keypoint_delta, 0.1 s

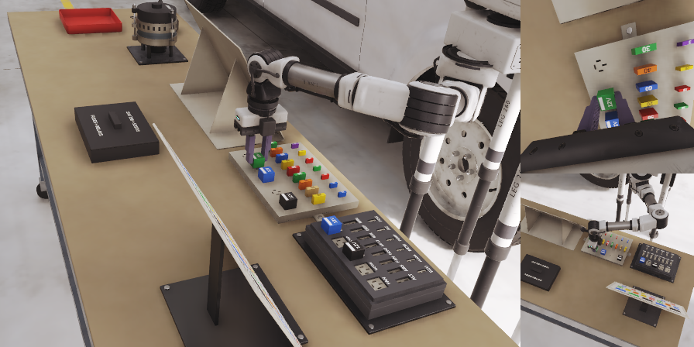R 54 657 1143, 0 100 0, 91 0 41, 27. Base. Camera 687, 5 52 85, 100 -9 0

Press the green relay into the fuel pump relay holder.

R505467491524500511475500489 B500500500
